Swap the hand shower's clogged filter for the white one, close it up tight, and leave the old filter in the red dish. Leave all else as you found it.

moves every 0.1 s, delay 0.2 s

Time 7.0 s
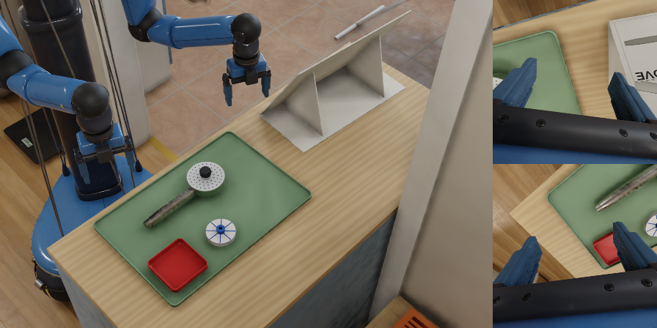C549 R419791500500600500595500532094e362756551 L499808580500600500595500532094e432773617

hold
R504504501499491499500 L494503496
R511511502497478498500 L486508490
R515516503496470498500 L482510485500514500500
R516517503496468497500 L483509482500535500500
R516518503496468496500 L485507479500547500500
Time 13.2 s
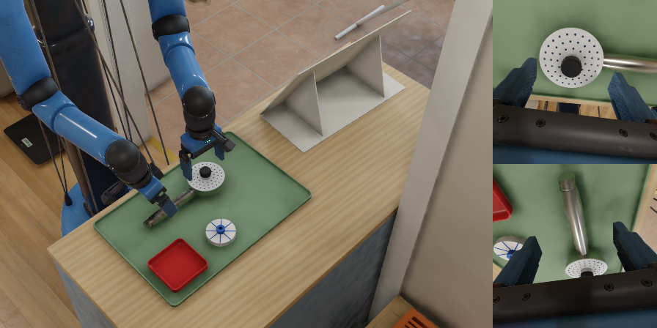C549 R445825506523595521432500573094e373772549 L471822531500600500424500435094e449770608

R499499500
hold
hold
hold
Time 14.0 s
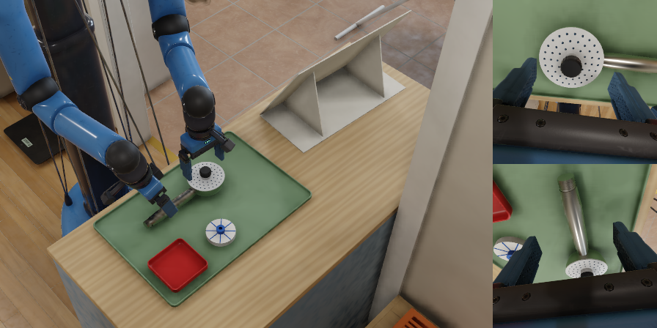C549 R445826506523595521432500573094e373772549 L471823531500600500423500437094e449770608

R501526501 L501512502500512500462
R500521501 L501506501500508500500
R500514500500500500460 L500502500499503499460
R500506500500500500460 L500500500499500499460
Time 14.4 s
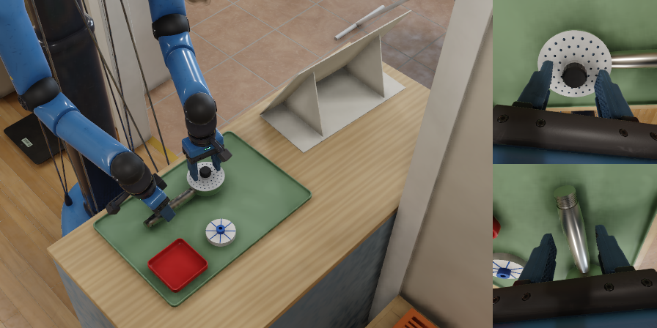C549 R445838507523595521431500573052e373772549 L472829532500600501413500451049e449770609

R500501500500500500462 L500500500500499500467
hold
L500499500500496500500
L500499500500475500500
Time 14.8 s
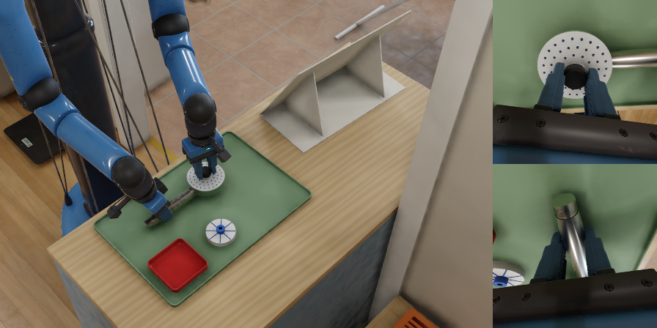C549 R445840507522595522431500573027e374772548 L472830532500600500412500452029e449770609

L500499500500452500500
L500499500500443500500
L500499500500442500500
L500499500500442500500
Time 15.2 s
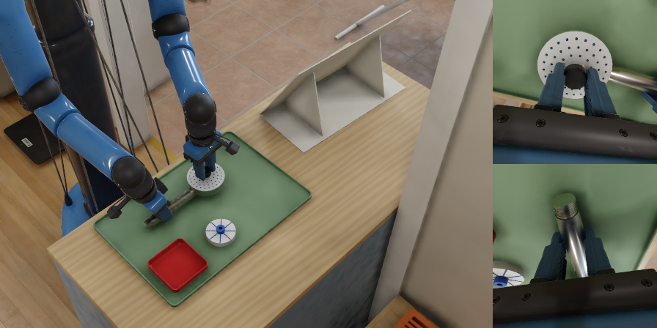C549 R445840507522595522431500572027e374772548 L472830532500600500445500416029e449770609

L500499500500441500500
L500499500500441500500
L500499500500442500500
L500499500500442500500
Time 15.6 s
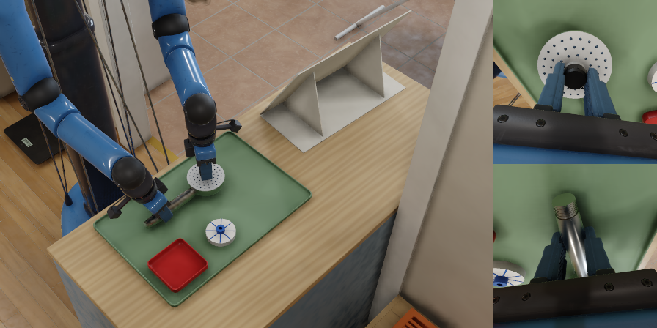C549 R445840507522595522431500572027e374772548 L472830532500600500532500405029e449770609

L500499500500441500500
L500499500500441500500
L500499500500442500500
L499499500500442500500
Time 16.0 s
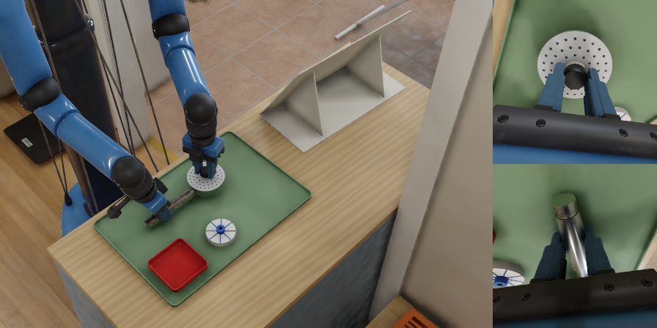C549 R445840507522595522431500573027e374772548 L472830532500600500594500466029e449770609

L499499500500441500500
L500499500500442500500
L500499500500442500500
L500499500500441500500
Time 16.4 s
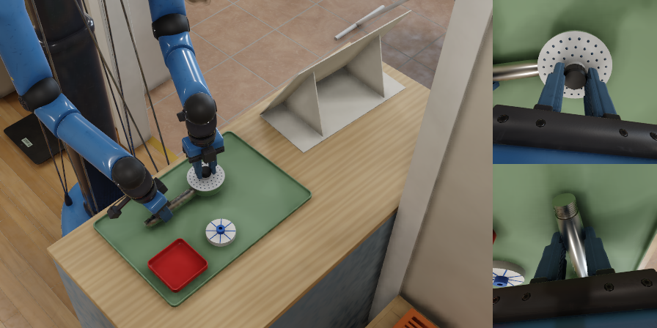C549 R445840507522595522431500573027e374772548 L472830532500600500585500552029e449770609

L500499500500441500500
L500499500500442500500
L500499500500442500500
L500499500500441500500
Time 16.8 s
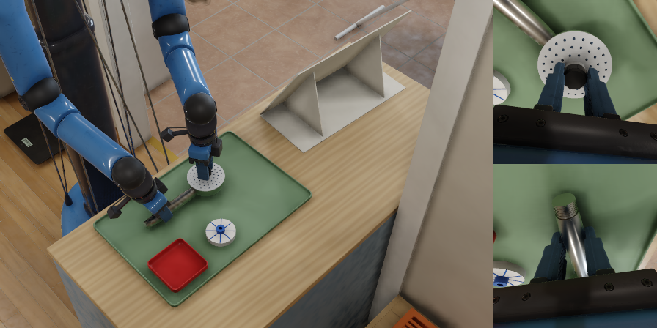C549 R445840507522595522431500573027e374772548 L472830532500600500513500599029e449770609

L500499500500441500500
L500499500500441500500
L500499500500442500500
L500499500500442500500
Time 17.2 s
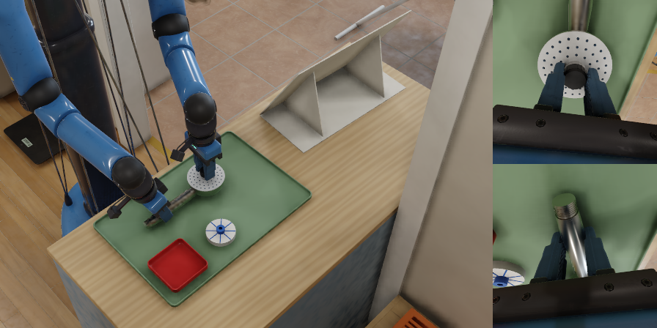C549 R445840507522595522431500573027e374772548 L472829532500600500430500571029e449770609

L500499500500446500512
L499499500500466500500
hold
hold
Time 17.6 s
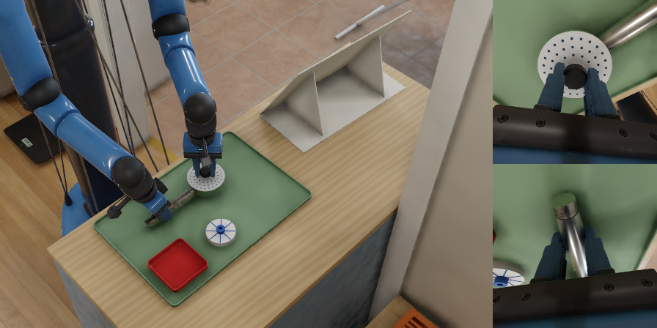C549 R445840507522595522431500573027e374772548 L472829532500600500400500498029e449770609

L500500501
hold
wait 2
L500500500500524500500
L500500500500549500500
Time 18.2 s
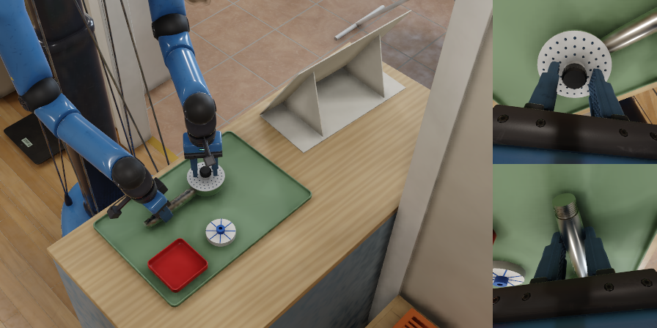C549 R445840507522595522431500573027e374772548 L472829532500600500400500494041e449770609

L500500500500557500500
L500500500500558500500
L500499500501558500500
L500499500501558500500
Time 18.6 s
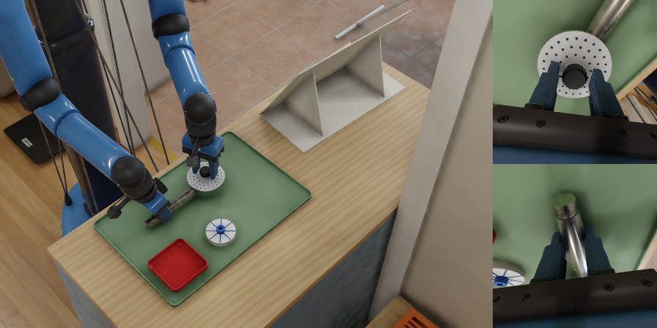C549 R445840507522595522431500573027e374772548 L472829532500600500414500550041e449770609

L500500500500558501500
L500500501500558501500
L500500501500558500500
L500500500500558500500
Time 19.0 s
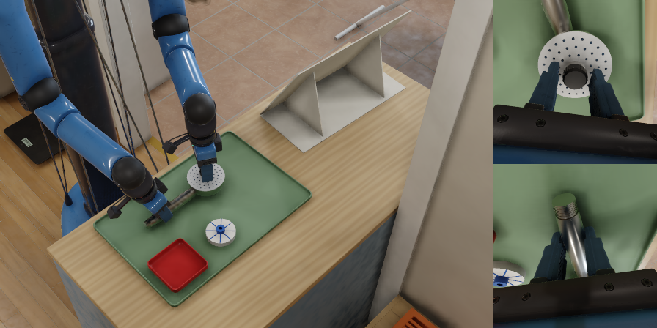C549 R445840507522595522431500573027e374772548 L472829532500600500485500599041e449770609

L500500500500558500500
L500499500500558500500
L499499500500558500500
L499500500500558500500
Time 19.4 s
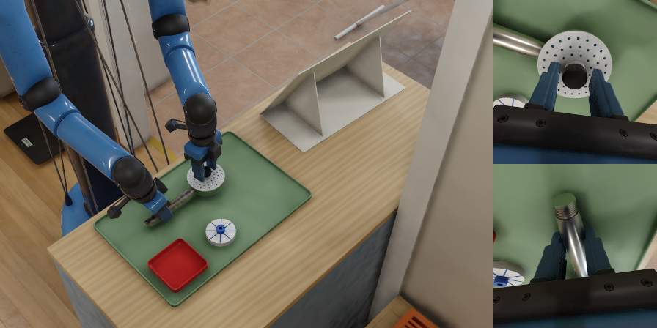C549 R445840507522595522431500573027e374772548 L472829532500600500568500573041e449770609

L500500500500558500500
L500500500500558500500
L500500500500558500500
L500500501500558500500
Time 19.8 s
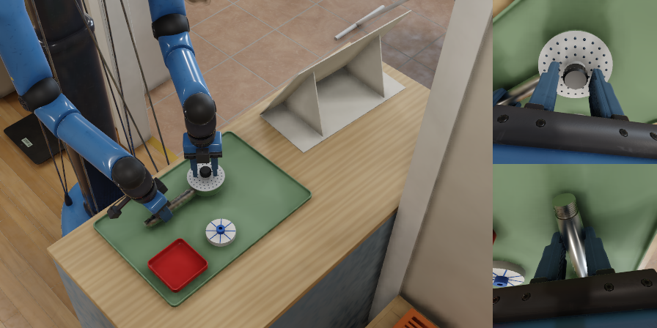C549 R445840507522595522431500573027e374772548 L472829532500600500600500493041e449770609

L500499501500558500500
L500499500500558500500
L500500500500558500500
L500500500500558500500
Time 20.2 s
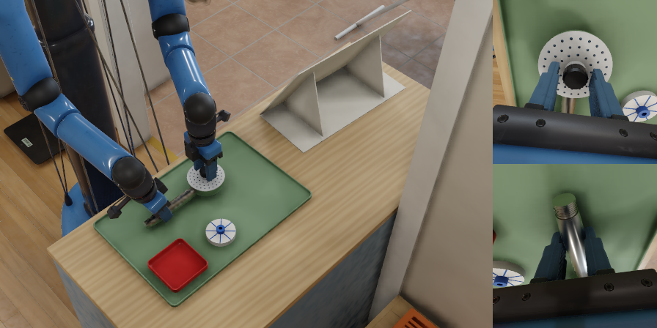C549 R445840507522595522431500573027e374772548 L472829532500600500557500418041e449770609

L500500500500558500500
L500499500500558500500
L500499500500558500500
L500500500500554500460
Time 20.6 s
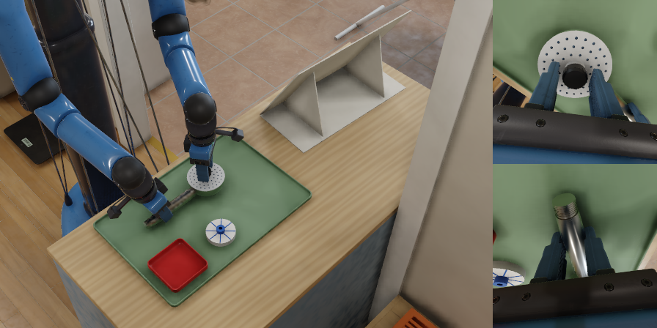C549 R445840507522595522431500573027e374772548 L472829532500600500472500404041e449770609

L500500500500535500500
L500500500500510500500
L500500500500479500500
L500499500500454500500
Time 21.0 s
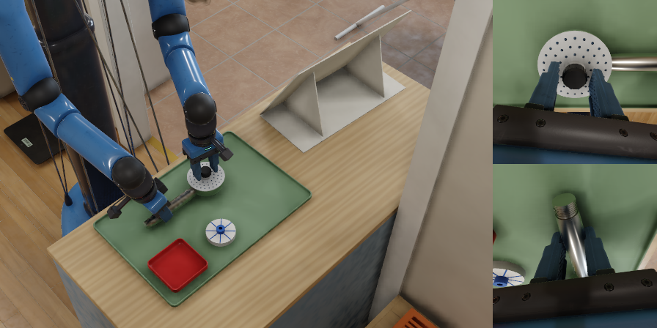C549 R445840507522595522431500573027e374772548 L472829532500600500414500448041e449770609

L500499500500444500500
L500499500500442500500
L499499500500441500500
L499499500500441500500
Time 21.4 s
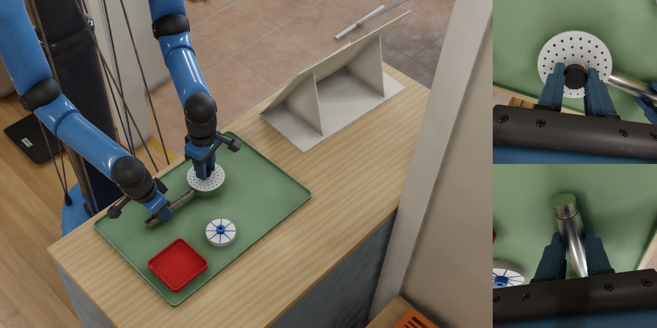C549 R445840507522595522431500573027e374772548 L472829532500600500455500411029e449770609

L500499500500442500500
L500499500500442500500
L500499500500441500500
L500499500500441500500
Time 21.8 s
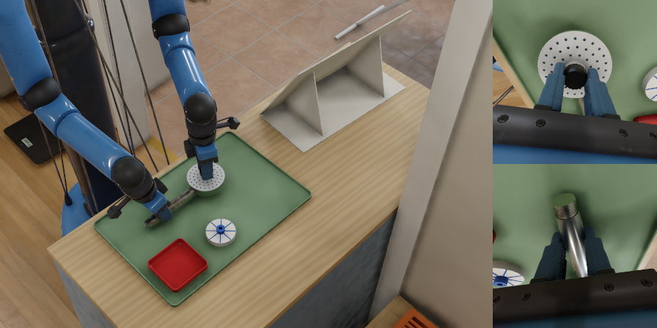C549 R445840507522595522431500572027e374772548 L472829532500600500542500409029e449770609

L500499500500442500500
L500499500501442500500
L500499500501441500500
L499499500500441500500
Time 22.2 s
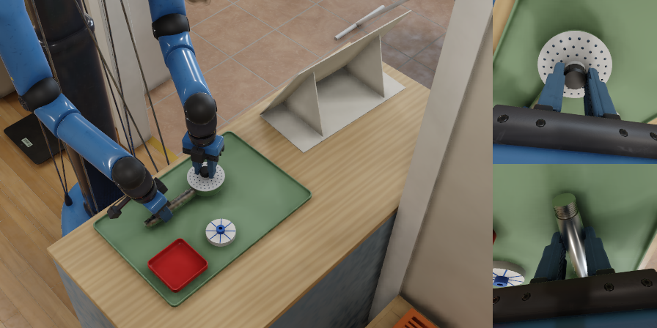C549 R445840507522595522431500573027e374772548 L472829532500600500597500476029e449770609

R500500500499500500500 L499499500500442500500
L500499500500442500500
L500499500500441500500
L500499500501441500500
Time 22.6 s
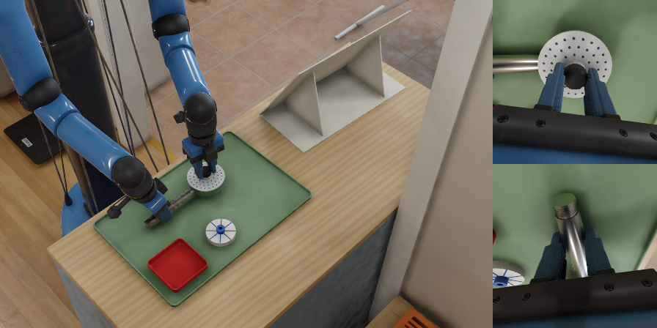C549 R445840507522595522431500573027e374772548 L472829532500600500579500561029e449770609

L500499500501442500500
L500499501500442500500
L499499501500442500500
L499499501501441500500
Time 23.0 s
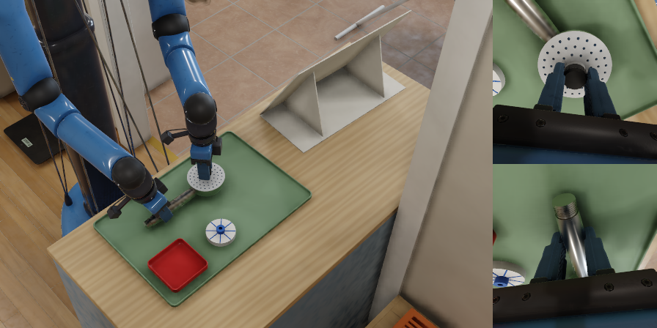C549 R445840507522595522431499573027e374772548 L472829532500600500501500600029e449770609

L500499500501441500500
L500499500500442500500
L500499500500442500500
L499499500500445500512
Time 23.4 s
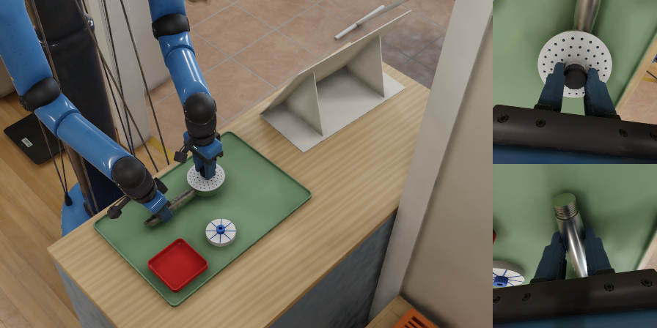C549 R445840507522595522431500572027e374772548 L472829532500600500422500563029e449770609

L499499500500466500500
hold
hold
L500500501500500500500
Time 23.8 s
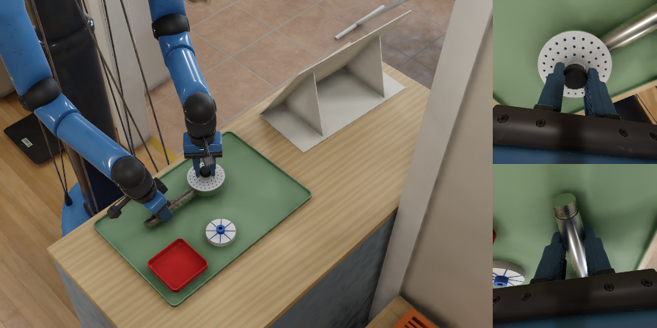C549 R445840507523595522431500573027e374772548 L472829532500600500400500495029e449770609

hold
hold
hold
L500500500500525501500
L500500500500550501500
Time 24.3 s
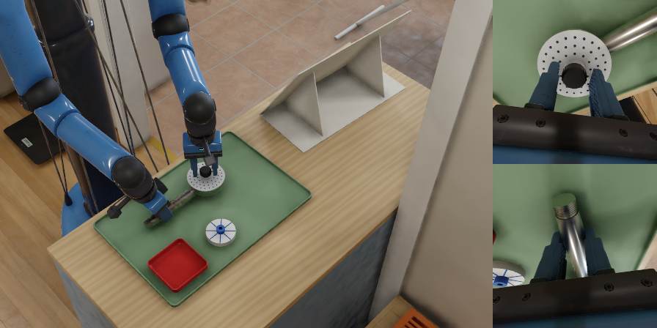C549 R445840507522595522431500573027e374772548 L472829532500600500400500493041e449770609

L500499500500557500500
L500499500500558500500
L500500500500558500500
L500500500500558500500
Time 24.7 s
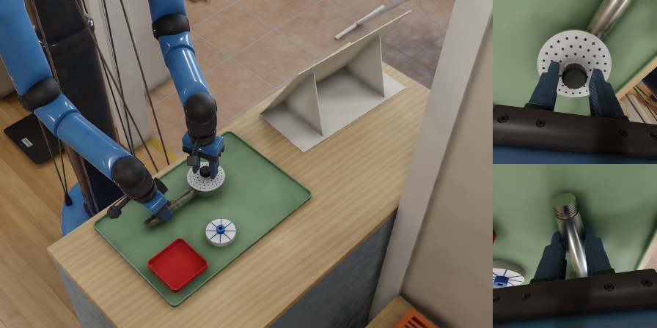C549 R445840507522595522431500573027e374772548 L472829532500600500414500550041e449770609

L500500500500558500500
L500500500500558500500
L500500500500558500500
L500500500500558500500
